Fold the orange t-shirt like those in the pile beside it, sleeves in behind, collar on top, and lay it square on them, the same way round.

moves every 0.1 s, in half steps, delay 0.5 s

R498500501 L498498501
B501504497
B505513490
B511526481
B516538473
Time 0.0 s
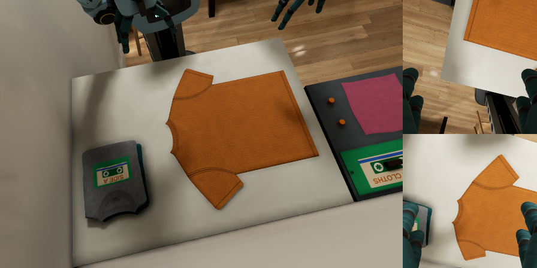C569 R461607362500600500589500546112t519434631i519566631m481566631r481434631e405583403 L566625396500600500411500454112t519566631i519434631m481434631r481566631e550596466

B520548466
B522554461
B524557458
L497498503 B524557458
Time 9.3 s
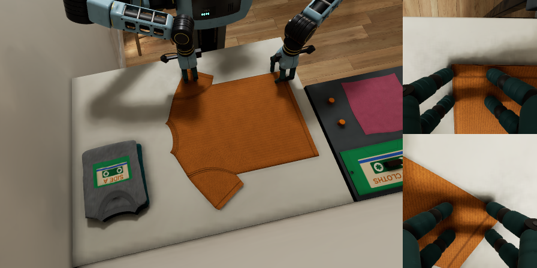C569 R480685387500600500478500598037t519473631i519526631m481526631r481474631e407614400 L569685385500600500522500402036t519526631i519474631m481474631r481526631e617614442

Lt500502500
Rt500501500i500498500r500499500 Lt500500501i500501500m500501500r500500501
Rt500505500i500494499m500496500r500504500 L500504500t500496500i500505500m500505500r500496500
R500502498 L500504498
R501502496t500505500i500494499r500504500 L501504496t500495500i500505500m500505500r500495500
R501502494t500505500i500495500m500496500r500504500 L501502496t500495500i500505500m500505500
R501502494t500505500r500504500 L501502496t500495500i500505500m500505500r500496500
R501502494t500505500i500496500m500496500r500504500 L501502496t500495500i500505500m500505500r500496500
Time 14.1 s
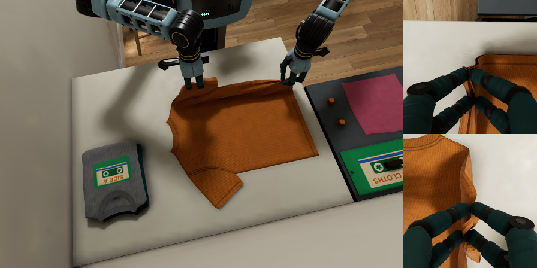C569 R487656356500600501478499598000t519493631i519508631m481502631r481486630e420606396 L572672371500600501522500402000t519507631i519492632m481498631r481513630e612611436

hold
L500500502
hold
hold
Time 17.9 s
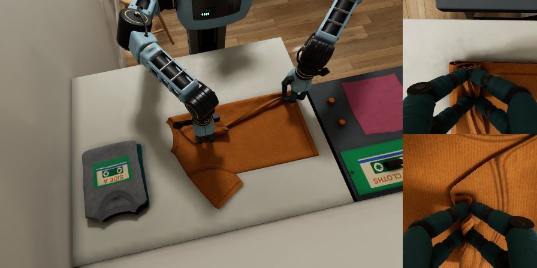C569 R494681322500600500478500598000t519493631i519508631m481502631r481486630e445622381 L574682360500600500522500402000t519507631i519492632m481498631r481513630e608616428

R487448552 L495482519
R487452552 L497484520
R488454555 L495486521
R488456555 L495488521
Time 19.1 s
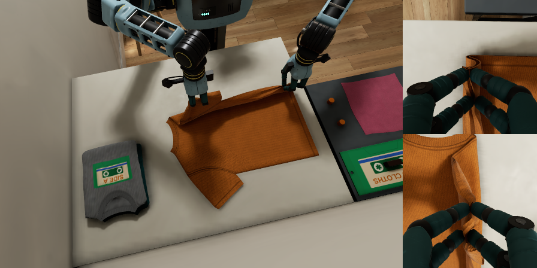C569 R489658345500600499478501598000t519493631i519508631m481502631r481486630e428608391 L573674367500600500522500402000t519507631i519492632m481498631r481513630e610612434

R495516521 L497512512
L498508510
hold
R499500504
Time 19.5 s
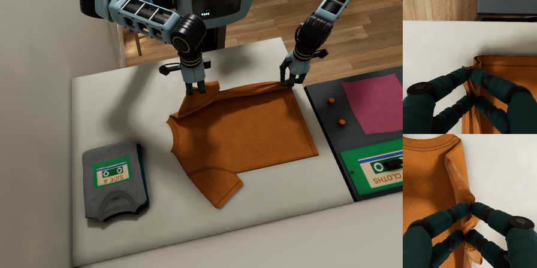C569 R488655353500600499478501598000t519493631i519508631m481502631r481486630e423606395 L572674372500600500522500402000t519507631i519492632m481498631r481513630e612612436

hold
hold
R500500498 L500498498
R501500494 L501498496
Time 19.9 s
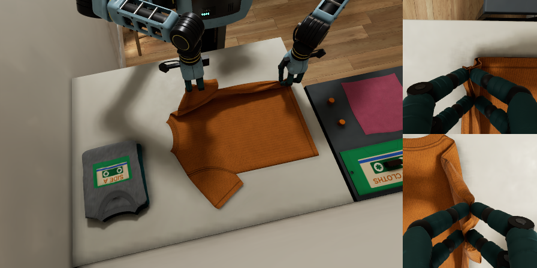C569 R487658357500600500478500598000t519493631i519508631m481502631r481486630e421607396 L571676373500600500522500402000t519507631i519492632m481498631r481513630e613612437

R503500486 L502498492
R505500481 L502500490
R507502473 L503500486
R506502467 L504500483
R508506461 L504500483
R508508459 L502502482
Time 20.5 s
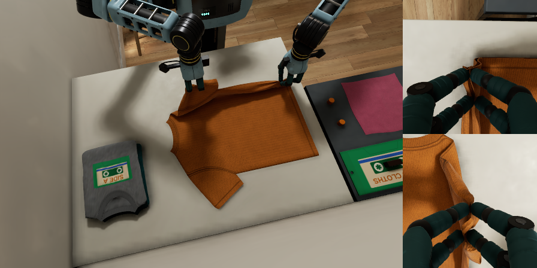C569 R487658356500600500478500598000t519493631i519508631m481503631r481486630e421607395 L571676373500600500522500402000t519507631i519492632m481498631r481513630e613612437

R511516457 L502504482
R509526457 L504506484
R509536457 L504508484
R509542455 L503508486
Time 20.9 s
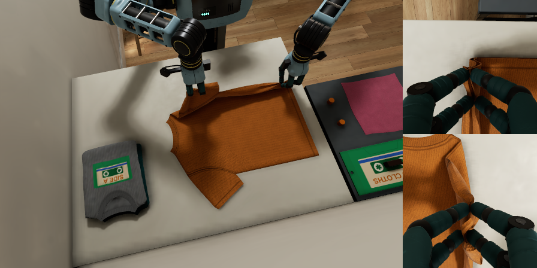C569 R488658352500600500478500598000t519493631i519508631m481503631r481486630e424607394 L572677371500600500522500402000t519507631i519492632m481498631r481513630e612612435

R509546455 L503508486
R511546455 L503510486
R511546455 L503510488
R509544457 L503510486
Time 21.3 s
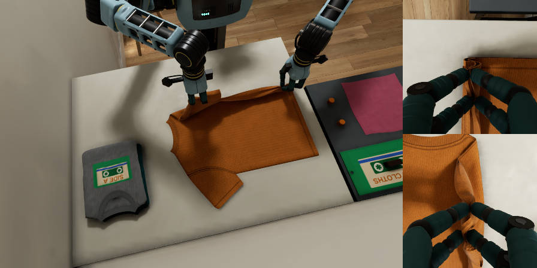C569 R489661345500600500478500598000t519493631i519508631m481503631r481486630e428609391 L573677368500600500522500402000t519507631i519492632m481498631r481513630e611613433

R509540457 L501508486
R509538457 L501508486
R509538457 L501508486
R508538459 L503510488
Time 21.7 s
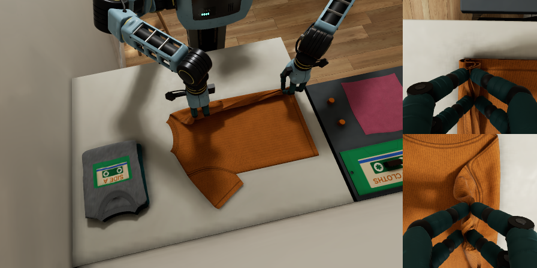C569 R491668338500600500478500598000t519493631i519508631m481503631r481486630e432613387 L573679365500600500522500402000t519507631i519492632m481498631r481513630e610614432

R507534463 L503508488
R508528467 L502506490
R506522475 L502504492
R504516483 L501504496
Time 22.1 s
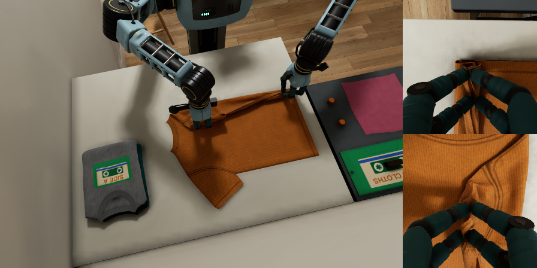C569 R493675330500600500478500598000t519493631i519508631m481503631r481486630e438617384 L574680363500600500522500402000t519507631i519492632m481498631r481513630e609615430

R500508490
hold
L500500500
R500500500
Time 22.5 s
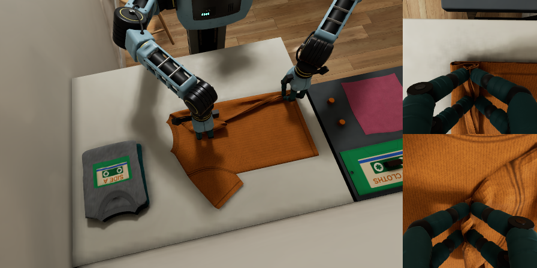C569 R494680324500600500478499598000t519493631i519508631m481503631r481486630e443621381 L574682361500600500522500402000t519507631i519492632m481498631r481513630e609616428

hold
hold
hold
hold
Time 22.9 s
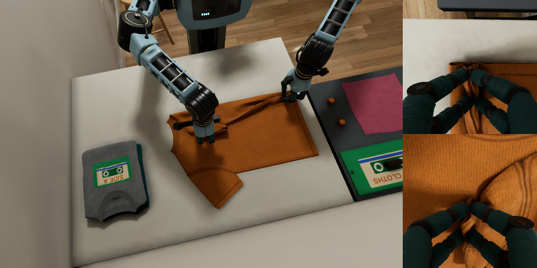C569 R495682321500600500478500598000t519493631i519508631m481503631r481486630e446623380 L574682360500600500522500402000t519507631i519492632m481498631r481513630e608616428

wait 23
R500500498 L501500496
R501500496 L502500492
R502500492 L503500486
R500500490 L502500484
R500500490 L502500484
R502500490 L501502486
R501500494 L502502490
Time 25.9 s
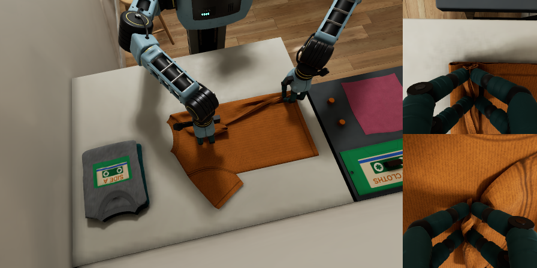C569 R495683321500600500478500598000t519493631i519508631m481503631r481486630e446624380 L574682359500600500522500402000t519507631i519492632m481498631r481513630e608616428

hold
L500500498
hold
hold
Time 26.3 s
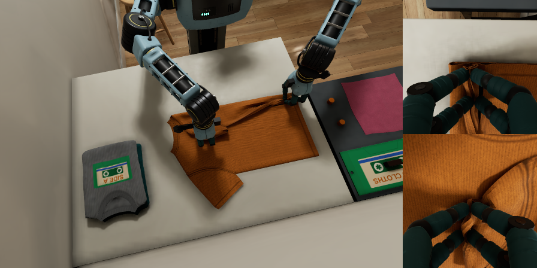C569 R495683319500600500478500598000t519493631i519508631m481503631r481486630e448625380 L575682357500600500522500402000t519507631i519492632m481498631r481513630e607617426

hold
R500498498 L500500500
R501500496t500523485i500464473m500468473r500535477 L501500496t500477485i500537472m500532474r500465477
R501500494t500507494i500484490m500489490r500518491 L501502494t500493494i500516489m500511490r500483491
R501500494t500490500i500507499m500513499r500498500 L502502492t500510500i500493499m500487500r500503500
R500500492t500486501i500514500m500519500r500492501 L502502490t500514501i500486500m500481501r500509501
R500500490t500485502i500517501m500519501r500489502 L502500490t500515502i500483501m500480502r500512502
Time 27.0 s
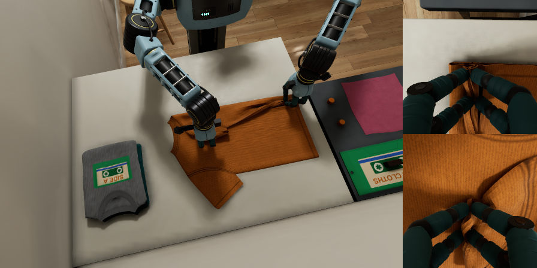C569 R495683318500600500478500598000t519493631i519508631m481503631r481486630e449625380 L575683356500600500522500402000t519507631i519492632m481497631r481513630e606617425

R501500488t500493501i500511501m500512501 L501500488t500510501i500485501m500484501r500509502
R503500488i500504501m500504501r500497501 L501498488t500503500i500495500m500495500r500503500
R503498486t500501500 L502498484t500499500i500501500m500501500
R504498483m500499500 L504498483t500496499i500507498m500507498r500494498
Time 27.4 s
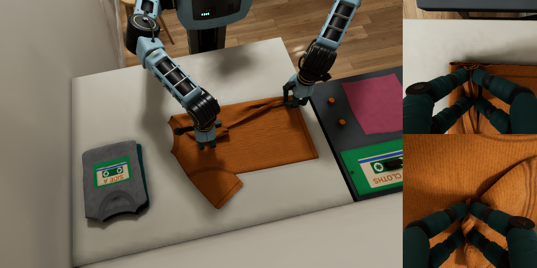C569 R496683317500600500478500598001t519490629i519508630m481506630r481488629e451626380 L576683355500600500521500402001t519509629i519492630m481495629r481512629e606618425

R505498481i500499500m500499500 L505498481t500491498i500515496m500515496r500486496
R505500481 L505498481t500486495i500521492m500522492r500479492
R502498482 L505500481t500491497i500514495m500514495r500486495
R501500488e581546514 L503500480t500496499i500505499m500505499r500495499
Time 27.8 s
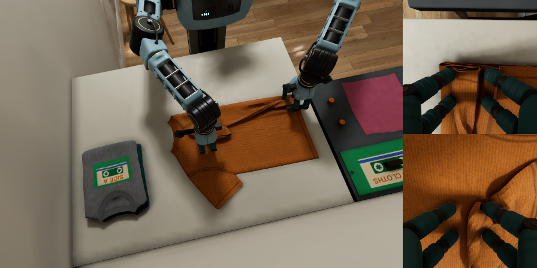C569 R496683315500600500478500598029t519477631i519522631m481523631r481478631e454628379 L576683353500600500522500402032t519524631i519476631m481475631r481522631e605618423

Re566538514 L503500480t500501502i500498503m500500502r500500502
R500500502e541524510 L502498482t500502502i500496503m500498502r500502502
Re521514505 L503498488i500496502r500502502
Lt500501501i500497502m500498501r500502502
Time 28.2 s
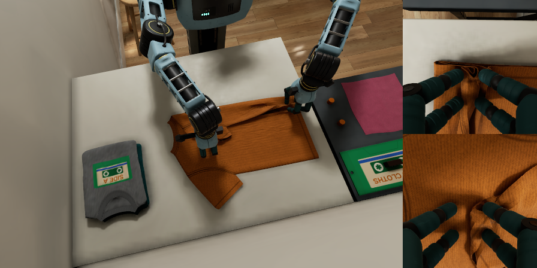C569 R497683312500600500478500598028t519478631i519522631m481522631r481478632e461631380 L577683349500600500521500402009t519515629i519489628m481489628r481510627e603619421

Lm500498501r500502501
Li500498501m500497501r500502501
Lm500498501
hold
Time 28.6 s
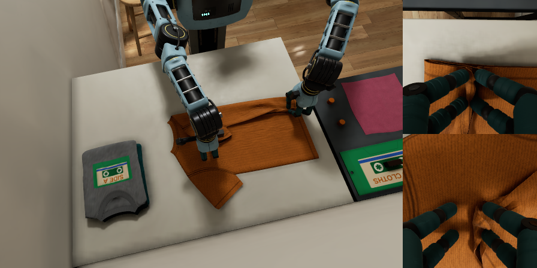C569 R497683309500600500478500598028t519478631i519522631m481522631r481478632e471636381 L577683346500600501521501402006t519513629i519491628m481490629r481508628e600620419

Lt500501501m500499501r500501501
Li500499501
R499496506t500495500i500504500m500504500r500495500 L498496501i500498501m500498501r500502501
R499494506e484492498 L498494501t500505500i500493501m500494501r500507501
R496488507i500504500e476486496 L498488501t500509500i500489500m500489500r500512500
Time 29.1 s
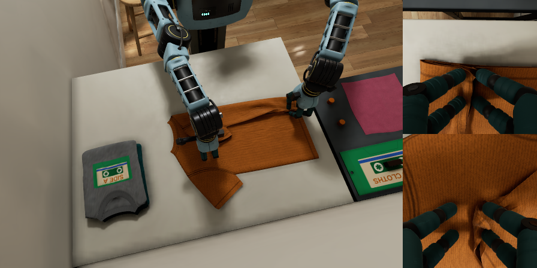C569 R497683309500600500478500598028t519478631i519522631m481522631r481478632e472637382 L578683345500600500522500402010t519514630i519488630m481488630r481511630e600621418

R496482509t500499500e474482496 L500482502t500510500i500489500m500489500r500512500
R496476509e478482499 L500476502i500492500r500509500
R497472512e480476499 L500472502
R497468514e481476501 L501468502r500502500
R498466516e483474504 L501466502
R500466518e483478502 L503464505
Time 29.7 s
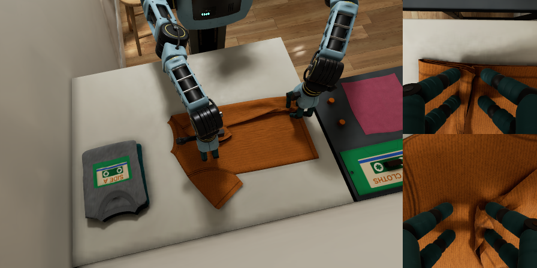C569 R497682310500600500478500598036t519474631i519526631m481526631r481474632e471636381 L578682345500600500522500402025t519521631i519480631m481479631r481520631e600620418

R501464519e486478505 L505464505
R503466519 L509466506
R505468520 L511466507
R507470520 L511468507
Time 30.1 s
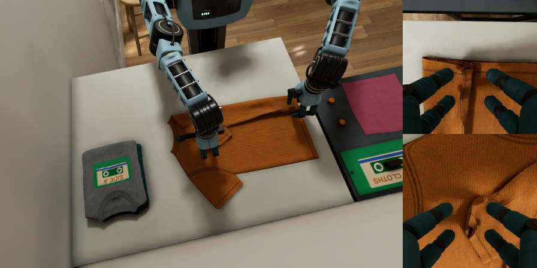C569 R497678310500600500478500598037t519474631i519526631m481526631r481473632e467632381 L578678345500600500522500402036t519526631i519474631m481474631r481526631e599619419

R507474520 L511472507
R506478518 L509478506
R504484516 L507482504
R503488511 L505488503
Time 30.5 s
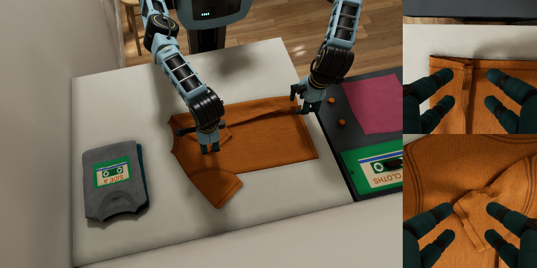C569 R498672313500600500478500598037t519474631i519526631m481526631r481473632e464627381 L579672345500600500522500402036t519526631i519474631m481474631r481526631e599617420

L503492503
hold
hold
hold
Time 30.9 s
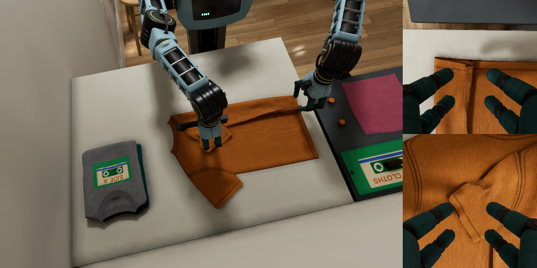C569 R499668315500600500478500598037t519474631i519526631m481526631r481473632e462624382 L581668346500600500521500402036t519526631i519474631m481474631r481526631e600616421

hold
hold
R497500505
hold
hold
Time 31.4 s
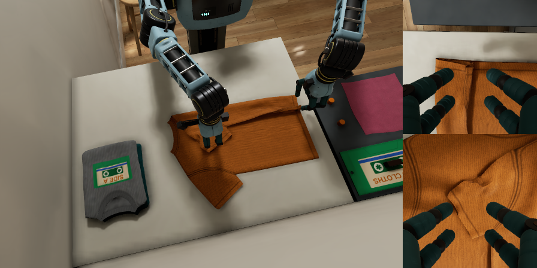C569 R500667316500600500478500598037t519474631i519526631m481526631r481473632e462623382 L581667346500600500522500402036t519526631i519474631m481474631r481526631e600615421

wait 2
R499496506 L500494502e494492499
R499484506e500488500 L500484502e494480499
R497466503e502470499 L500466502e494464499
R497448503e504454499 L497448503e497452497
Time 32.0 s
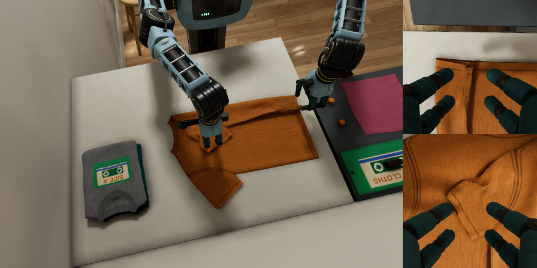C569 R500667316500600500478500598037t519474631i519526631m481526631r481473632e461623382 L581667346500600500522500402036t519526631i519474631m481474631r481526631e600615421

R497432503e508444500 L497432503e495442497
R499426504e512442501 L497426503e495438497
R499428504e510442500 L500428502e495438497
R499432504e508442500 L500432502e495440497
R499438504e504442499 L500438502e497440497
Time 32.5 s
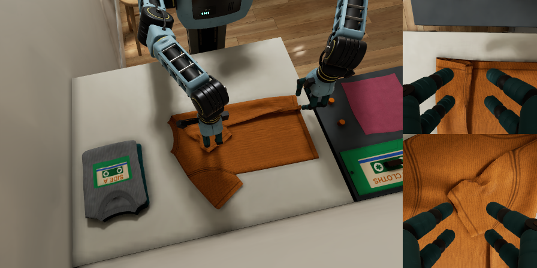C569 R500666316500600500478500598037t519474631i519526631m481526631r481473632e461621382 L582666346500600500522500402036t519526631i519474631m481474631r481526631e599613421

R499448504e499442498 L498448501e499444496
R497466503e499458498 L498464501e497460495
R497482503e500478500
Re504494501
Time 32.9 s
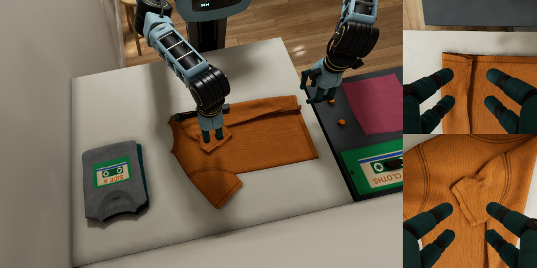C569 R500654316500600500478500598037t519474631i519526631m481526631r481473632e462611382 L581654346500600500522500402036t519526631i519474631m481474631r481526631e599603421

hold
hold
L499496504
hold
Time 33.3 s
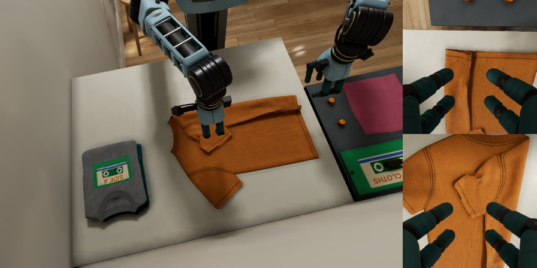C569 R500645316500600500478500598037t519474631i519526631m481526631r481473632e461601382 L581645346500600500522500402036t519526631i519474631m481474631r481526631e599593421

hold
B504496500
B513487500
B524475500
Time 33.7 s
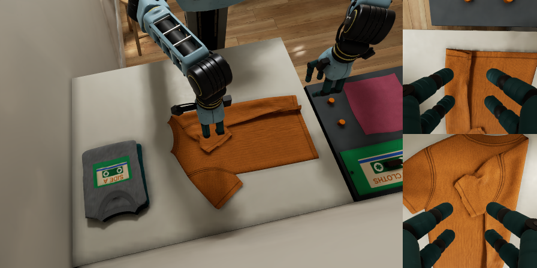C569 R500645316500600500478500598037t519474631i519526631m481526631r481473632e461600382 L581645346500600500522500402036t519526631i519474631m481474631r481526631e599592421

B531468499
B531468499
B525475499
R505490514498500500500 B513487500
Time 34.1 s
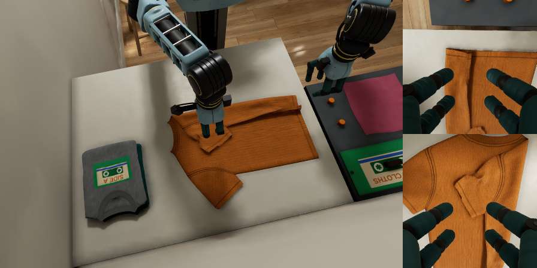C569 R500644316500600500478500598037t519474631i519526631m481526631r481473632e461600381 L581644346500600500522500402036t519526631i519474631m481474631r481526631e599592420

B507497500
R506492516 B512501500
B524501500
B535500501
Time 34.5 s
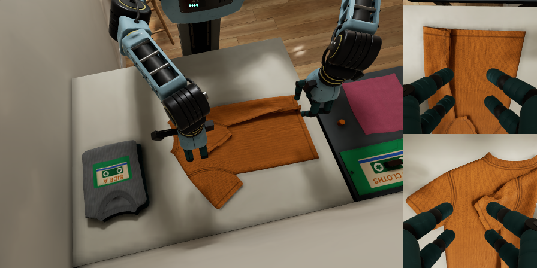C569 R489646300500600500478500598037t519474631i519526631m481526631r481473632e452600367 L571645330500600501521501402036t519526631i519474631m481474631r481526631e589592406

B542500501
B545500500
B543500500
L500494510 B538500500
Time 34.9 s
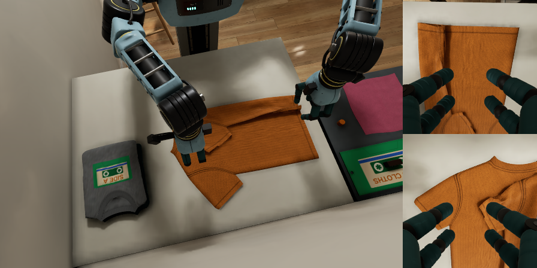C569 R488643296500600499478501598037t519474631i519526631m481526631r481473632e448599361 L570643326500600499521499402036t519526631i519474631m481474631r481526631e588592401

B529500501
B518500500
hold
hold
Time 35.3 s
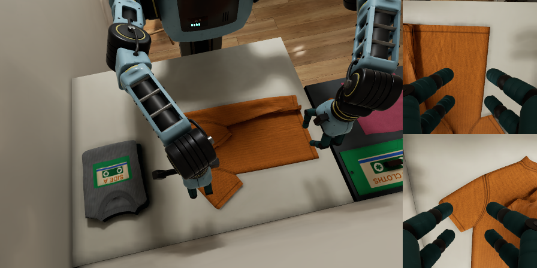C569 R492645276500600500478500598037t519474631i519526631m481526631r481473632e453600345 L574645306500600501521501402036t519526631i519474631m481474631r481526631e591592384

hold
hold
hold
hold
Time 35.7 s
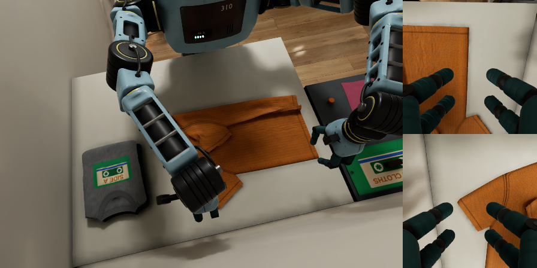C569 R495645265500600500478500598037t519474631i519526631m481526631r481473632e455599332 L577645295500600501522501402036t519526631i519474631m481474631r481526631e595592372

hold
hold
R500504506 L500504506
R505512505 L504510507
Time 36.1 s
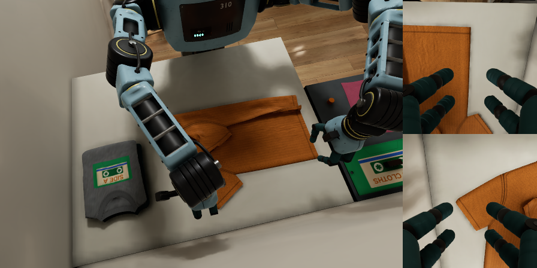C569 R495644267500600500478500598037t519474631i519526631m481526631r481473632e455600332 L576644297500600500522500402036t519526631i519474631m481474631r481526631e594592371

R509520506 L508520510
R513526507 L511526515
R517534508 L514534520
R520542509 L517542523
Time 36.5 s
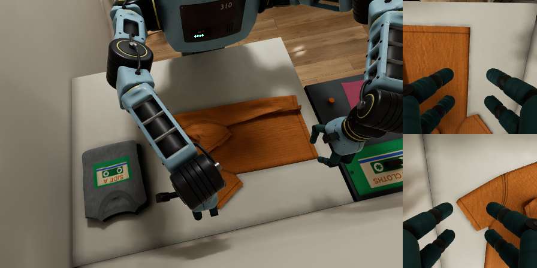C569 R495645266500600500478500598037t519474631i519526631m481526631r481473632e455600332 L576645296500600500522500402036t519526631i519474631m481474631r481526631e594592371

R522546510 L519546523
R522550510 L519550523
R520550509 L516550520
R520550509 L516550520
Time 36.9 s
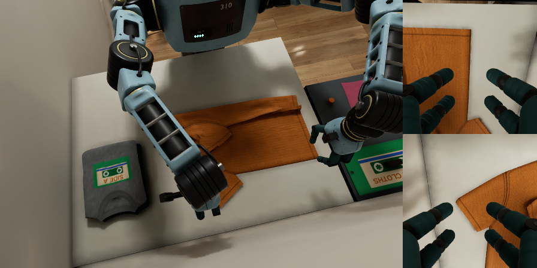C569 R496647267500600500478500598037t519474631i519526631m481526631r481473632e455600332 L577647297500600500521500402036t519526631i519474631m481474631r481526631e596593372

R518550511 L514548520
R517550508 L514548518
R513548507 L511548515
R511548507 L509548515
